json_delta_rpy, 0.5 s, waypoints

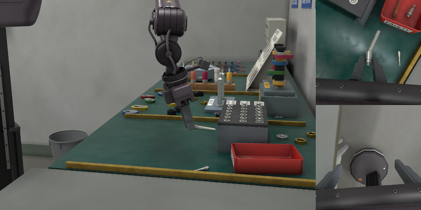R 404 -215 1004, 0 0 -100, -41 -91 0, 110. L 478 412 1002, 10 26 -96, 93 -37 0, 17. Base. Camera 1348 -226 1311, -83 51 -23, 53 85 -1

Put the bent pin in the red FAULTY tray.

{"right": {"position": {"x": 0.1, "y": -0.3, "z": -0.2}}, "left": {"position": {"x": 135.8, "y": 79.1, "z": -10.8}, "rotation": {"roll": 2.4, "pitch": -1.5, "yaw": -25.0}, "grip": 0.00}, "base": {"forward": 0.0, "left": 0.1, "turn_left": 0.0}}
